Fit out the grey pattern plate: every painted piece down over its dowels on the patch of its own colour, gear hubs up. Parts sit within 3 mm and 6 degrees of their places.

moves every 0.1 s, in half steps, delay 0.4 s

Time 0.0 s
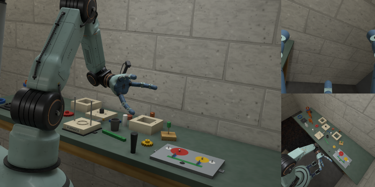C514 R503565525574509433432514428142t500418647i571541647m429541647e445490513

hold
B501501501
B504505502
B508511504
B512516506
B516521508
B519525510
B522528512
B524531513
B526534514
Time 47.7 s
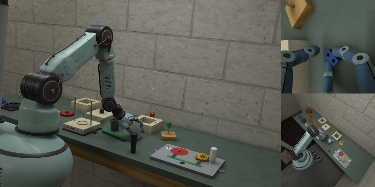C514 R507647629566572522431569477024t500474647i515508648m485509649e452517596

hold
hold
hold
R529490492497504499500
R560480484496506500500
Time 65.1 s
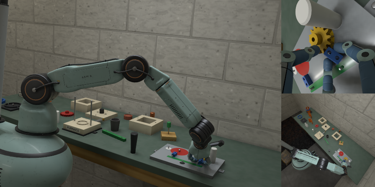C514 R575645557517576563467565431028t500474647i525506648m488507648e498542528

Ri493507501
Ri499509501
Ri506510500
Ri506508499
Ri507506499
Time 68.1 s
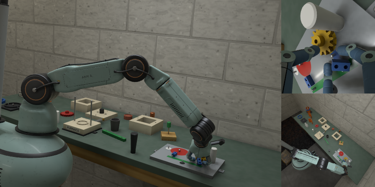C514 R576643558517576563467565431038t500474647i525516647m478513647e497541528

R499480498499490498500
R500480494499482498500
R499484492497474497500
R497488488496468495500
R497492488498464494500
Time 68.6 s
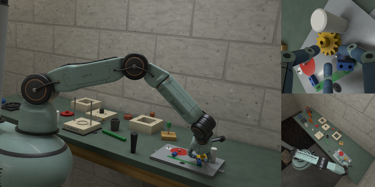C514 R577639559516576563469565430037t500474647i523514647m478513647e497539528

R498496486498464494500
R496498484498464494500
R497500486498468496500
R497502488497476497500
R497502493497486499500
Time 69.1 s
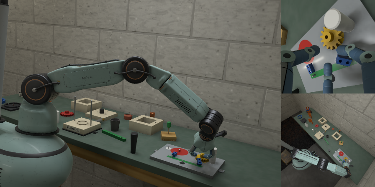C514 R576636556500577564494563423036t500474647i522514646m478513647e499546526

R499500498500494500500
hold
hold
R499516503500498500500
R499530503502498499500
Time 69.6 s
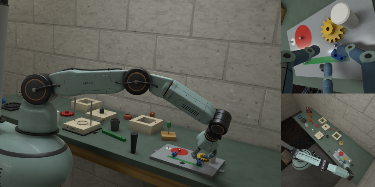C514 R575636553490578561511562422036t500474647i522513646m478513647e500554525

R499532503502498499500
R500522500
R500512500
hold
hold
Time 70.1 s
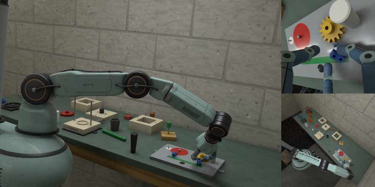C514 R574640553489578562512563423036t500474647i522513646m478513647e501558524

Ri492495500m509495500
Ri491494500
hold
hold
Ri497499500m502499499
Ri496499500m504499499
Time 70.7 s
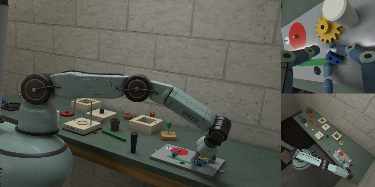C514 R574642553489578562512563423028t500474647i517510647m483509647e501559524

Ri494498499m505499498
Ri493498498m506499498
Ri492498496m506499497
Rm507499497
hold
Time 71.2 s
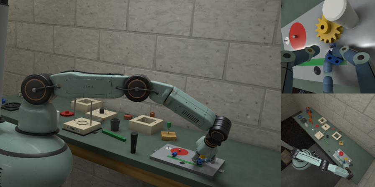C514 R574642553489578562512563423023t500474647i515508648m486508647e501559524

hold
R500484500
R500468500
R500460500
R500462500
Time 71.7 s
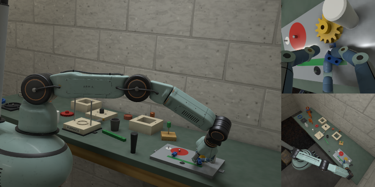C514 R574642553489578562512563423022t500474647i513507647m486508647e501559524

R500474500
hold
hold
hold
R495500489500512500500
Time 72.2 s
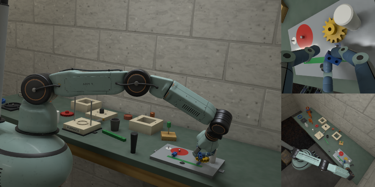C514 R575633553490578562512563423022t500474647i513507647m486508647e500553525

R489502479500526500500
R486504476500534500500
R485508480498536501500
R489508483498536501500
R491508484500538500500
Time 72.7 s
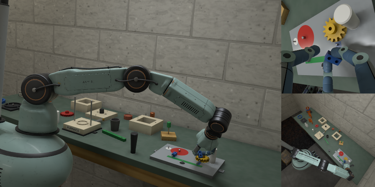C514 R574634551495578563505563422022t500474647i513507647m486508647e499546524

R491510484500538500500
R490512487500538500500
R490514487498538501500
R491516489498536501500
R492520490500530500500
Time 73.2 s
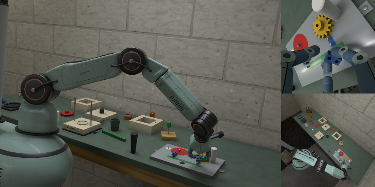C514 R572636546517578560478563425022t500474647i513507647m486508647e494532523

R494522492500522500500
R498522494500514500500
R501516502
R502510506
R505504507
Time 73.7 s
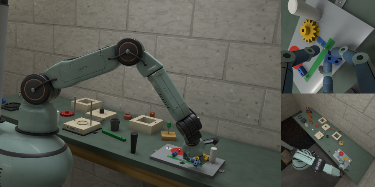C514 R570641543534578552456562435022t500474647i513507647m486508647e491526524

R504504509
R504506509
hold
hold
hold
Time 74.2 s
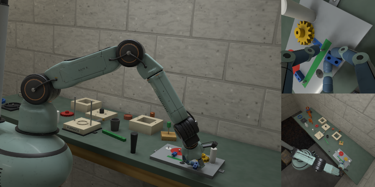C514 R570643544534578552455562436022t500474647i513506647m486507647e492528525

R503502501
R504504505
R502506506
R502506504
hold
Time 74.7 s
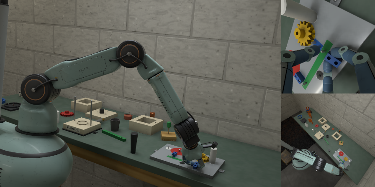C514 R571644545535578552455562436022t500474647i513506647m486507647e493529526

R501502502
hold
hold
Ri500501500m501500500
R500498500
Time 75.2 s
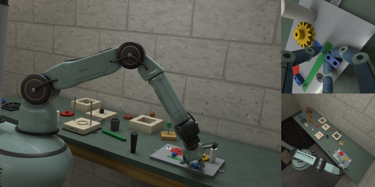C514 R571645546535578552455562436022t500474647i513506647m486507647e493530526

Rt500499500i501500500m499501500
R500496500t500496500i502501500m497502500
R499496498504498498500t500499500
R498498496507496495500t500503500
R498502494508496494500i505504500m496503500
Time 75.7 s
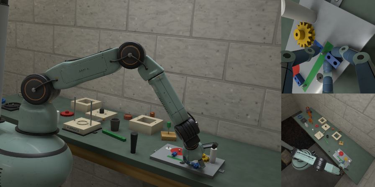C514 R571645546534578552455562436024t500474647i515507647m485508647e493529526

R498502496510496494500
hold
hold
R500500500
Ri500501500
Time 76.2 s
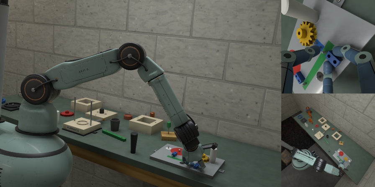C514 R571644545536574557459567439030t500476647i519510647m480511647e493531524

Ri492497500m507496500
Rm510495500
Rm510495499
Rm504498499
Ri496497498
Ri494497497m502500498
Ri492496496m503501497
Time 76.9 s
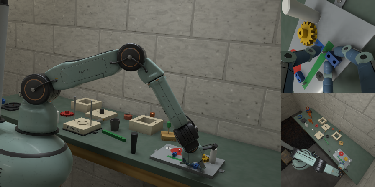C514 R571644545536573558460568439023t500476647i515509647m486508648e494531523

Ri491497496
Rm505502497
Ri492500498m507501498
hold
hold
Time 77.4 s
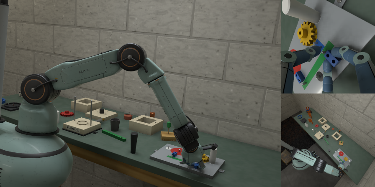C514 R571644545536573558460568439021t500476647i513506646m485508646e494531523

R502484504501502502500
R504470509502504504500
R511470526502508510500
R519482540505514517500
R521494541505514517500
